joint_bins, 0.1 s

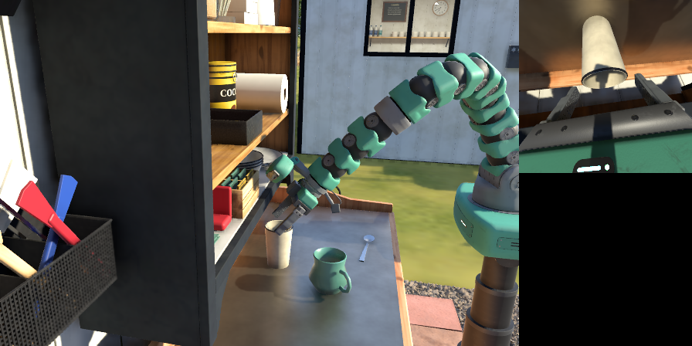R joints -12 12 -23 24 -85 -3 129, 659 303 129, 65 16 -75, -25 97 -1, 100. Torso joints 407. Camera 461 1366 613, 22 -93 -31, -97 -23 0

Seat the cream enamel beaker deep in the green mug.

130 129 127 127 131 128 126 232 128
